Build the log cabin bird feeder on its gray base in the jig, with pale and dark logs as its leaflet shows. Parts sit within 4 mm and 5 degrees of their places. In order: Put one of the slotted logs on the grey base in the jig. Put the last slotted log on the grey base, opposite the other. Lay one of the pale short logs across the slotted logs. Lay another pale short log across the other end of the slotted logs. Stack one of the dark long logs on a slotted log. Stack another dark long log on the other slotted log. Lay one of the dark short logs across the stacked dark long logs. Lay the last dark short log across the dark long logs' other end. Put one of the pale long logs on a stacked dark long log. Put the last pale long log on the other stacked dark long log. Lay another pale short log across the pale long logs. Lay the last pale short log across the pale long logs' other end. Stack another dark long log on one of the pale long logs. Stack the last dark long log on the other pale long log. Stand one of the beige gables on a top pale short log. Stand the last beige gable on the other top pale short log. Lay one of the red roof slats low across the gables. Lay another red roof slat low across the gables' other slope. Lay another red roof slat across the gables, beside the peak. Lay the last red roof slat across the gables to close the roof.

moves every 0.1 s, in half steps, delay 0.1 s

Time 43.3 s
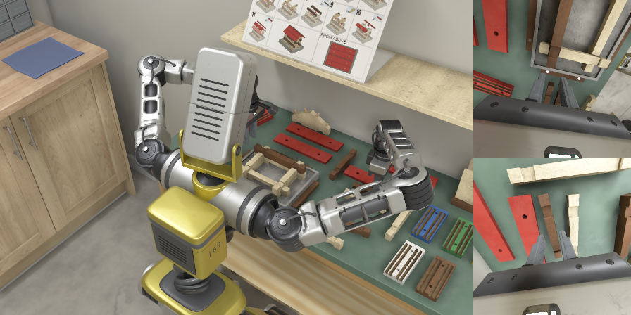C541 R598788536500600500447500415029e593718466 L500778587502600500438501422029e428716597

L411524561
L414526558500498503500
L422528555
L441530542
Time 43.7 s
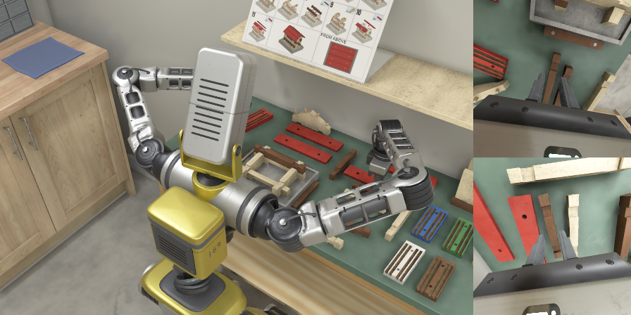C541 R598788536500600500447500415029e593718466 L481782601501600500438501421029e408724594

L464530525
L484520512501500502500
hold
hold
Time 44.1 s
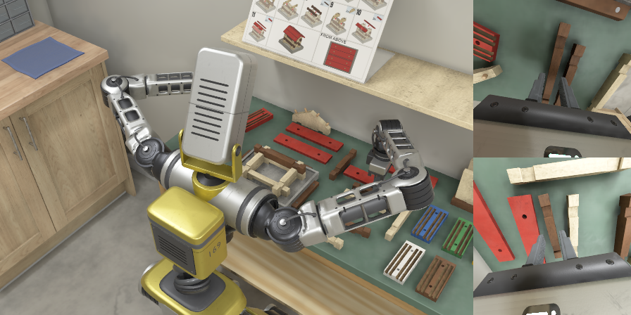C541 R598788536500600500447500415029e593718466 L472788607500600500438500421029e401729592

L502506499
L502516499
L500524500
L500526500
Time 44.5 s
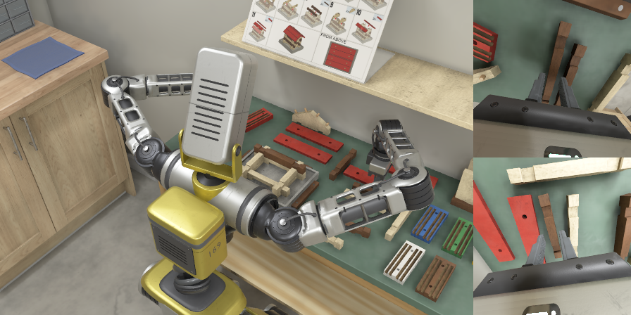C541 R598788536500600500447500415029e593718466 L472790607500600500438500421029e401730592

L500526500
L500522500
L500518500
L500512500
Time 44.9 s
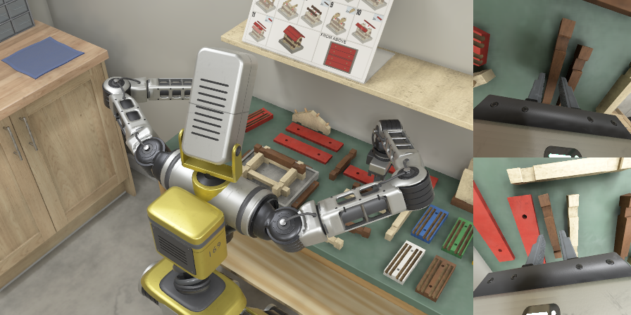C541 R598788536500600500447500415029e593718466 L472796607500600500438500421029e402731593

hold
hold
hold
L500500500500500500472
hold
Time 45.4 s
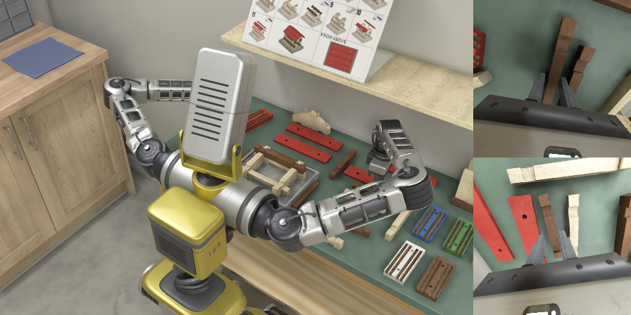C541 R598788536500600500447500415029e593718466 L472797607500600500438500421029e402732593

hold
hold
L502490499
L503472498e502488499
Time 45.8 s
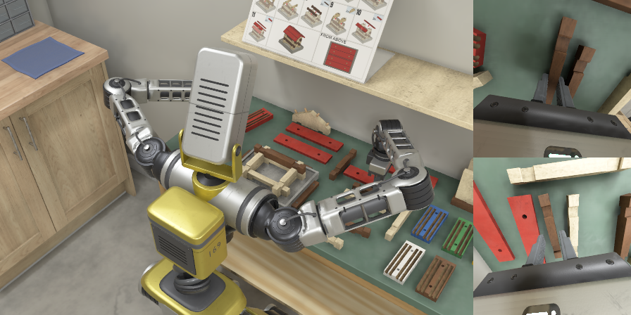C541 R598788536500600500447500415029e593718466 L472797607500600500438500421018e402732593

L515454487498502497500e507480500
L534444469494504495500e518476505
L548446447491504494500e529476509
L553450426491504494500e536470509
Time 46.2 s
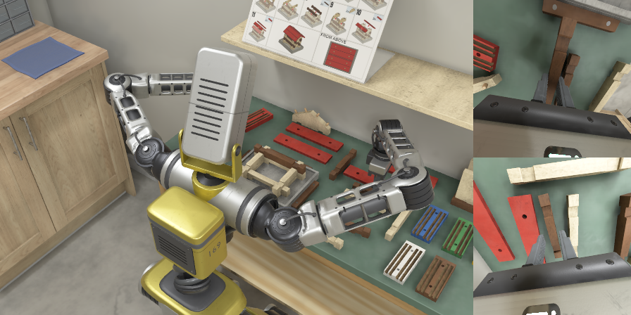C541 R598788536500600500447500415029e593718466 L477787602503600497437500422018e403728593

L554460413492504496500
L556472409494504499500
L559482410500502503500
L563490412505498504500
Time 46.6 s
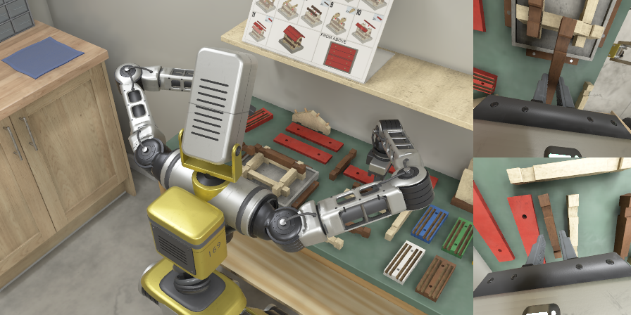C541 R598788536500600500447500415029e593718466 L489779583504600493435497424018e413721595

L565494415505496504500e599452501
L566496414504498502500
L564496418504498502500
L558498422504498502500
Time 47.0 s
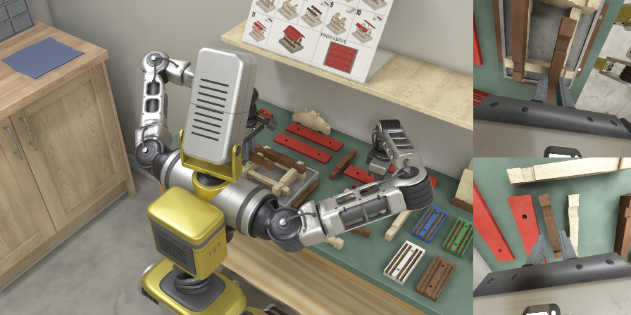C541 R598788536500600500447500415029e593718466 L503778564501600497436498423018e435712596

L547504438503498500500
L531514461503498500500
L516514481
L505508494
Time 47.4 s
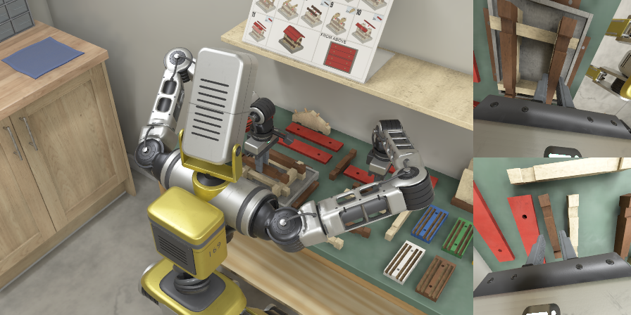C541 R598788536500600500447500415029e593718466 L512779552499600500437499422018e453708592

hold
hold
hold
R500508500 L500504500
R498516501 L500510500499500498500
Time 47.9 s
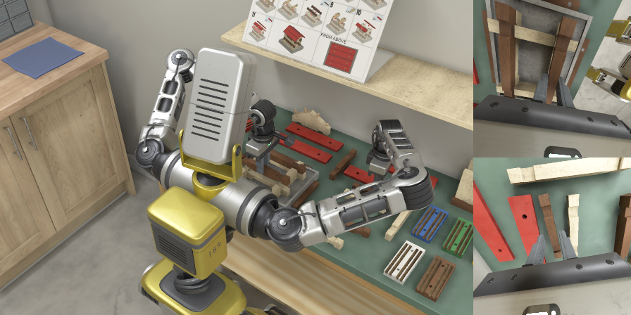C541 R598788536500600500447500415029e593718466 L512780552500600500437500422018e454708592

R498524501 L500514500
R500526500 L500516500
R500526500 L500516500
R500524500 L498514501
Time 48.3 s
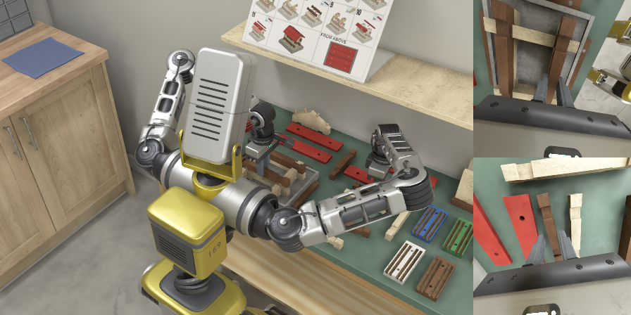C541 R598793536500600500447500415029e594720466 L512783552500600499438500422018e455710592

R500518500 L498512501
R500512500 L500508500
L502504499
hold
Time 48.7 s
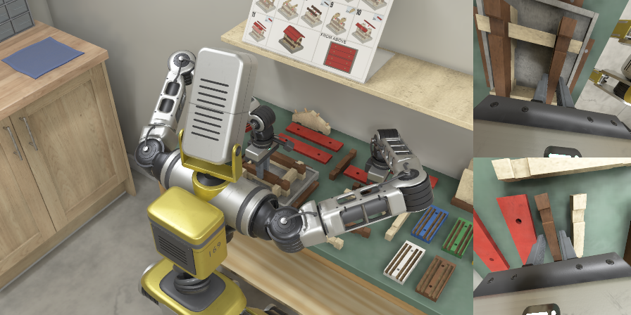C541 R598797536500600500447500415029e594722467 L512785552500600499438500422018e455711593

hold
hold
R500500500500500500472 L500500500500500500511
hold
hold
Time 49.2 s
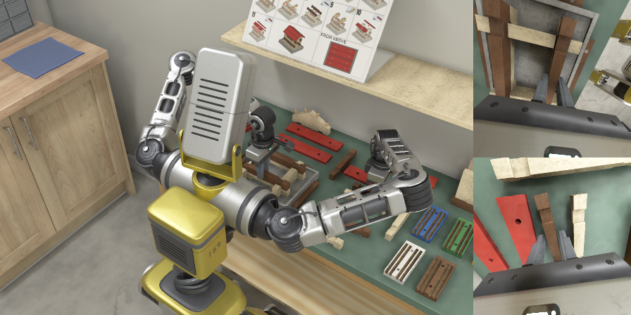C541 R598797536500600500447500415018e594722467 L512786552500600499438500422022e456711592

hold
R500488500 L500492500e496492498
R498468501 L500474500e491482494
R484452509503490500500 L492464503499500498500
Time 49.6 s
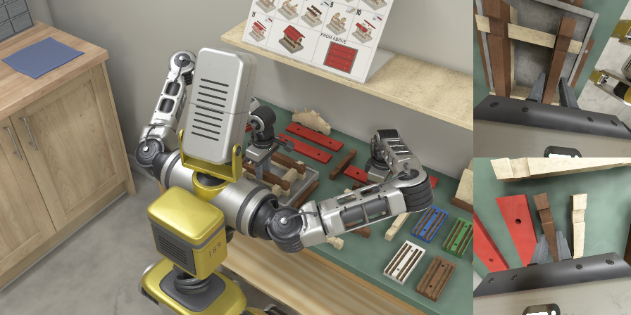C541 R598796536500600500447500415018e594721467 L512785552500600499438500422029e455710592

R464446518505476504500 L479468508499500496500
R442448526503462505500 L458476517497500492500
R427458525503452505500 L436482528495500489500
R415468521502446503500 L419488538491500487500
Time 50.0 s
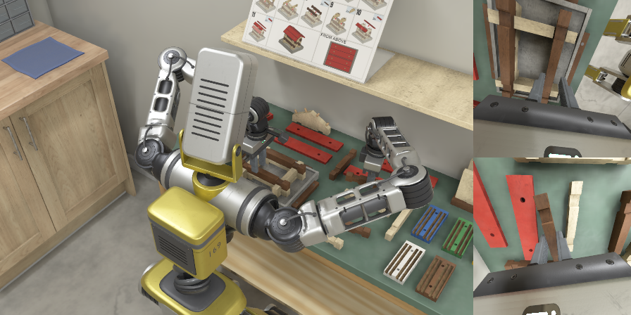C541 R591785540497600502462501408018e593718468 L507778554504600498438501422029e446708593

R411474516501446502500 L410496542488500486500
R410478515501446502500 L408502543485502489500e341564490
R410482512501444502500 L407510541483502490500e346574469
R412484514500444500500 L407514541482502488500e353582447
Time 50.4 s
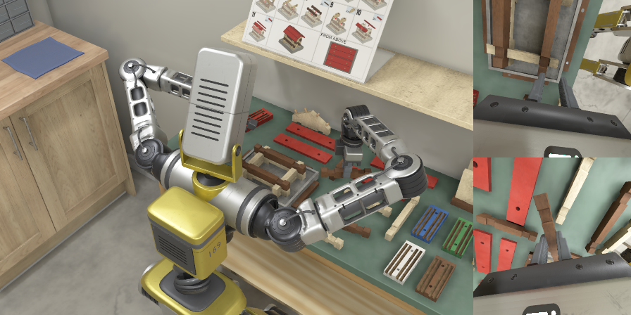C541 R571779544495600502502502400018e591714473 L488777563514598489437500422029e413719595

R410484515500444500500 L406518540483502490500
R409486513502444499500e475482547 L404520538486500488500
R412488514502444496500 L405522535490500485500
R413490512502446496500 L407522531491500484500
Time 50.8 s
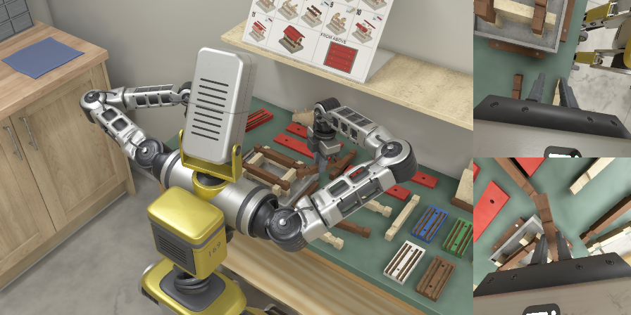C541 R552776547495600500544502410018e586711483 L468780572524594477437497423029e383738580

R420496512499452496500 L414520531491500484500
R438504509499462496500 L431520527492500489500e464550425
R459510507500474497500 L452522519495500493500
R478512503502484499500 L475518510498500497500
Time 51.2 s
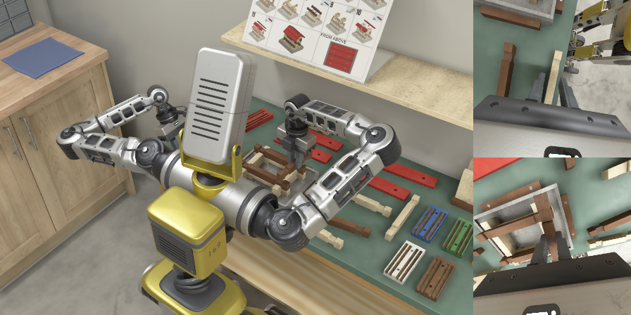C541 R535775550500600499573500432018e579709494 L450785578535589471437500423029e370753559

L491510504
hold
R500500500
hold
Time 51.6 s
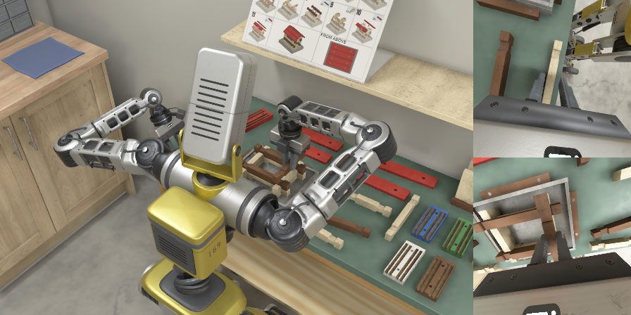C541 R532776550500600500578500438018e578709496 L446787579537588470437500423029e369755556

R500504500
R500510500
R500514500
R500516500
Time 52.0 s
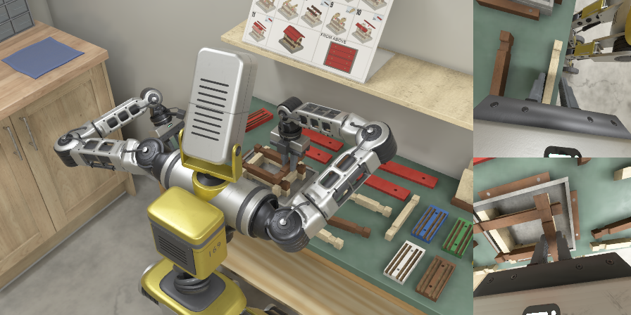C541 R532778550500600500578500437018e578710496 L446787579536588470437500423029e369755556

R500516500
R500516500
R500514500
R500510500
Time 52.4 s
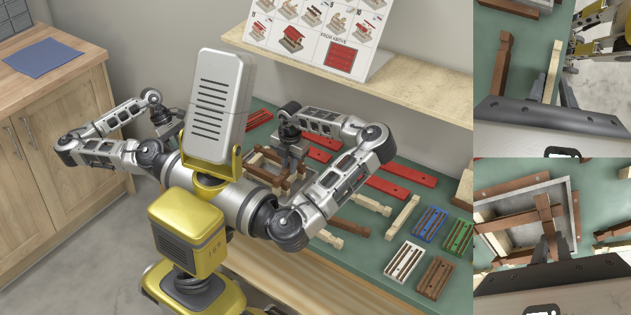C541 R532781550500600500578500437018e578711497 L446787579536588470437500423029e369755556

R500506500
hold
hold
R500502500500500500511
hold
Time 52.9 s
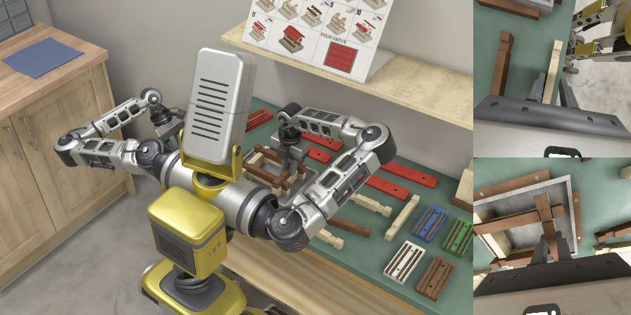C541 R532782550500600500578500437018e578712498 L446787579536588470437500423029e369755556

hold
hold
R500490500
R500474500
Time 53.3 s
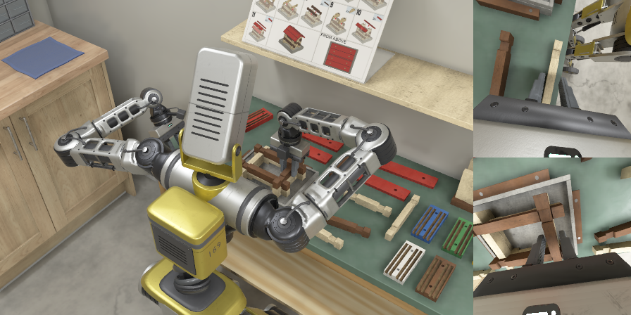C541 R532783550500600500578500437029e578712498 L446787579536588470437500423029e369755556

R504466502
R515468504
R534474510503500500500
R556480514506500501500
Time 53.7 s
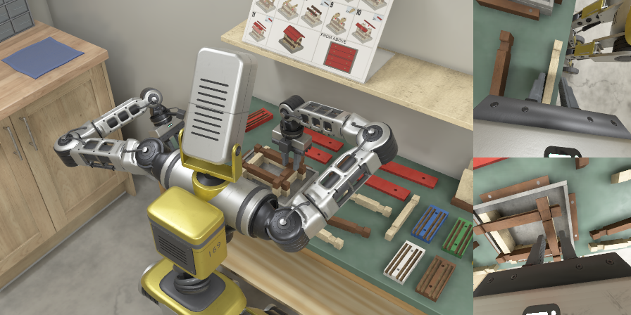C541 R533776551500600500578500437029e579710496 L446787579536588470437500423029e369755556

R574490521507500500500
R586500528508500497500e520510473
R590514534508500497500e516514484
R587528539505500497500
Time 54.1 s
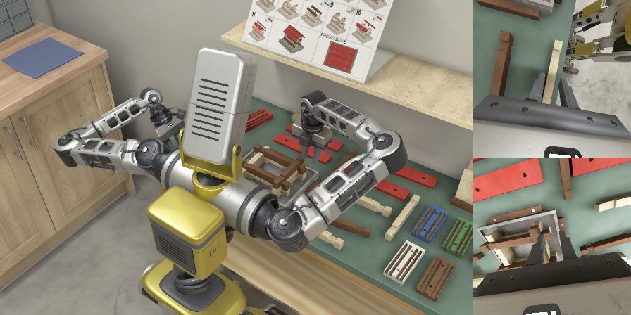C541 R551774556501600506578503438029e583712490 L446787579536588470437500423029e369755556

R580538544
R577538546498500497500
R572534547494500499500
R564528543491500501500
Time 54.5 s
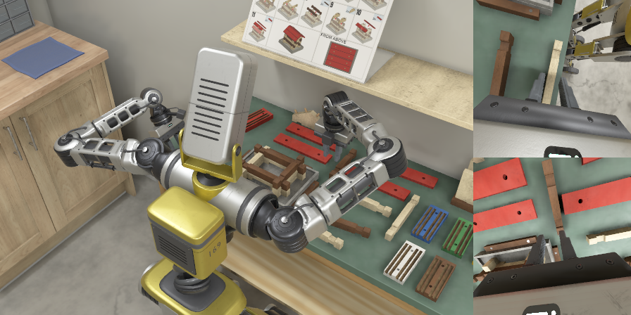C541 R569782565502600505578502438029e585718492 L446787579536588470437500423029e369755556

R549526534492500503500
R529526521
R513520511498500501500
R503510505
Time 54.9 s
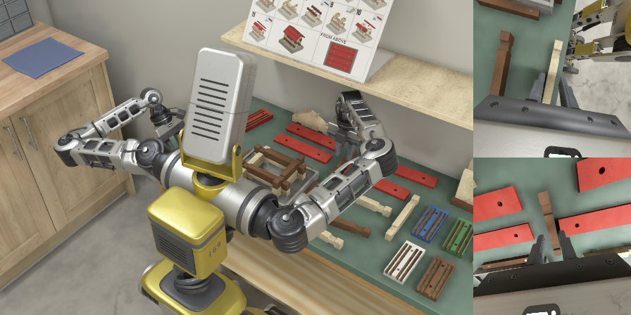C541 R578788571500600501578500438029e582724499 L446787579536588470437500423029e369755556

hold
hold
hold
R501504502
R503512500
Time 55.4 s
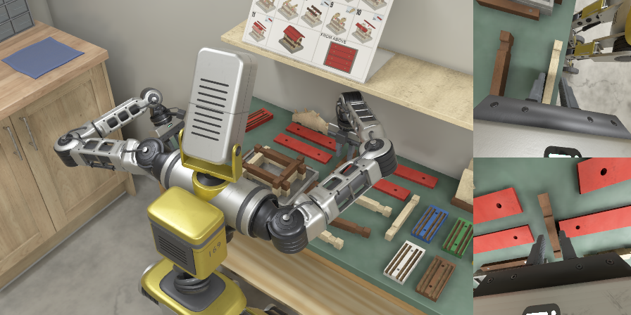C541 R578789572500600500578500438029e582725500 L446787579536588470437500423029e369755556

R502520499
R500522500
R500522500
R500520500
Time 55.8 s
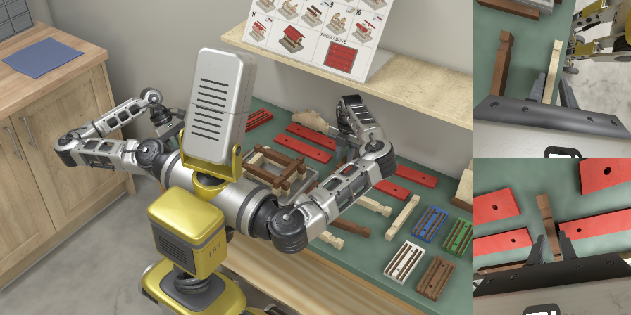C541 R578792572500600500578501438029e582727500 L446787579536588470437500423029e369755556

R500516500
R500510500
hold
R500502500
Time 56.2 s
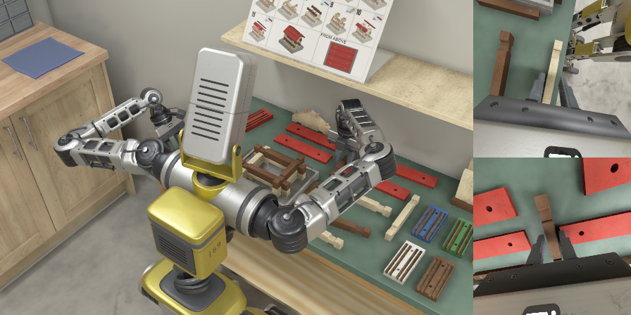C541 R578796572500600500578500438029e582729501 L446787579536588470437500423029e369755556

hold
hold
R500500500500500500472
hold
hold
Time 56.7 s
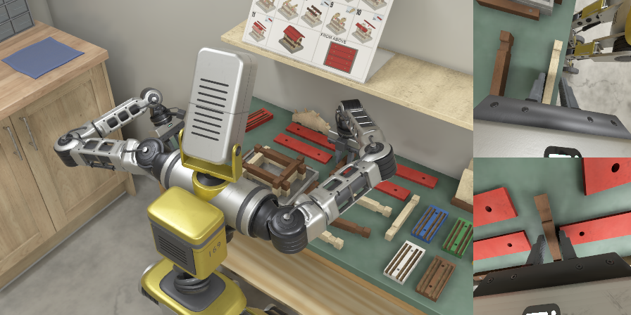C541 R578796572500600500578500438021e582729501 L446787579536588470437500423029e369755556

hold
R500496500
R497482500
R492464496500500497500
